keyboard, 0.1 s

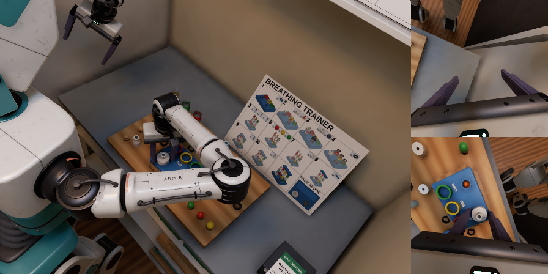R -15 918 612, 0 100 0, -98 0 -22, 54. L -301 722 894, -43 89 15, -86 -45 22, 128. Base. Camera 993, 11 78 61, 99 -14 0

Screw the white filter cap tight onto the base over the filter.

R> x20
